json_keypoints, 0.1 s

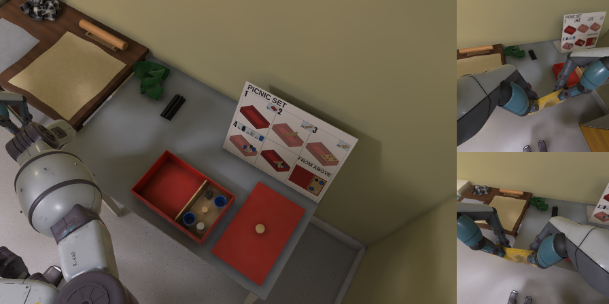R 458 -112 329, -30 47 -83, 94 1 -34, 0, tips 22 49 154, 30 65 156, 7 60 153. L 452 -21 331, -32 -47 -82, -94 1 35, 0, tips 22 -48 154, 32 -64 155, 5 -59 154. Base. Camera 328 -809 1287, 38 23 -90, 55 -84 1
{"right": {"points": [494.5, -168.7, 428.9, 448.8, -112.3, 332.8, 467.7, -112.1, 326.0], "thumb": [22.1, 48.6, 153.8], "index": [29.9, 64.8, 155.6], "middle": [6.6, 60.1, 153.4]}, "left": {"points": [490.4, 35.5, 429.7, 443.1, -20.6, 334.2, 461.9, -20.9, 327.2], "thumb": [21.9, -47.6, 154.3], "index": [31.9, -63.5, 155.2], "middle": [5.3, -58.7, 154.0]}, "base": [0.0, 0.0, 0.000]}

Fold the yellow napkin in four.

{"right": {"points": [495.6, -169.9, 428.6, 449.8, -113.6, 332.4, 469.1, -113.5, 325.5], "thumb": [25.5, 80.5, 139.7], "index": [27.9, 41.2, 144.7], "middle": [6.7, 52.6, 148.9]}, "left": {"points": [491.6, 36.5, 429.4, 444.6, -19.6, 333.8, 463.3, -19.8, 326.7], "thumb": [25.0, -81.4, 139.8], "index": [28.0, -40.9, 145.6], "middle": [6.5, -50.2, 148.8]}, "base": [-0.1, 0.0, 0.000]}
